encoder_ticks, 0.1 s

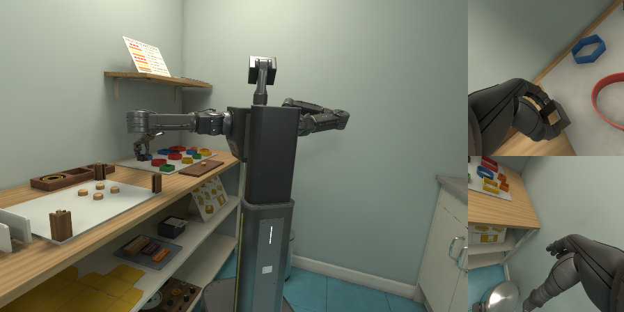R joints 145 84 -124 138 79 -78 54, 406 -287 226, 0 0 -100, 100 0 0, 81, tips 13 -10 103, 18 89 104, 3 90 105, -11 90 102, -24 88 86. L joints 99 95 -108 115 48 -72 78, 427 514 82, 1 1 -100, -65 -76 -1, 35, tips 13 -14 104, 20 -62 105, 6 -62 105, -8 -33 50, -18 -33 45. Torso joints 727. Base. Camera -1004 483 406, 92 -33 -22, -32 -95 6
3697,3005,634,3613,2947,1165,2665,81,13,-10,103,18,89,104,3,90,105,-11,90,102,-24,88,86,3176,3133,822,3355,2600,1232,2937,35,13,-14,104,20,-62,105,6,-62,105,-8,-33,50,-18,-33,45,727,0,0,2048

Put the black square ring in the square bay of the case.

3699,3003,637,3612,2951,1162,2664,81,13,-10,103,18,89,104,3,90,105,-11,90,102,-24,88,86,3212,3217,836,3296,2643,1276,2786,21,14,-28,102,19,-55,104,5,-54,103,-8,-34,48,-18,-34,43,725,0,0,2048
